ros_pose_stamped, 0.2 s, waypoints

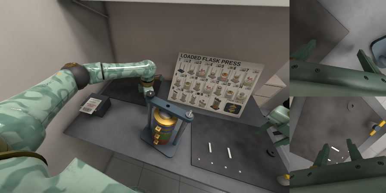R 474 -330 139, -1 0 -100, -58 -82 0, 46. L 542 193 63, 0 2 -100, -83 -55 -1, 110. Base. Camera 133 32 537, 64 27 -72, 39 -92 0
right_pose: {position: {x: 0.4738, y: -0.3300, z: 0.1394}, orientation: {x: 0.953, y: -0.304, z: -0.003, w: 0.001}}
right_gripper: {position: 0.0461}
left_pose: {position: {x: 0.5421, y: 0.1928, z: 0.0631}, orientation: {x: -0.881, y: 0.473, z: 0.003, w: 0.009}}
left_gripper: {position: 0.1099}
base: {forward: 0.0000, left: 0.0000, turn_left: 0.000}

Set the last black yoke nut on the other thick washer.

right_pose: {position: {x: 0.4801, y: -0.3761, z: 0.1124}, orientation: {x: 0.974, y: -0.228, z: -0.001, w: 0.001}}
base: {forward: 0.0000, left: -0.0002, turn_left: 0.000}
